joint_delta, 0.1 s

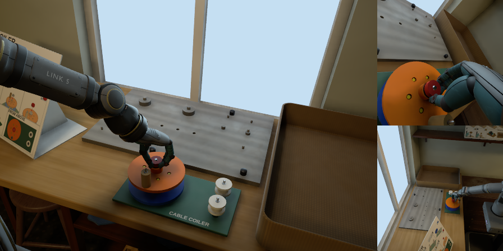R joints -63 36 -70 123 10 22 49, 463 -67 101, -1 1 -100, 59 -80 -1, 12, tips 12 26 103, 18 56 105, 5 47 103. Torso joints 574. Base. Camera -70 -318 613, 78 26 -56, 34 -94 4

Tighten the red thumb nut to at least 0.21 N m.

R490617478416555652654488t507536479i499480493m499489493 B500500500
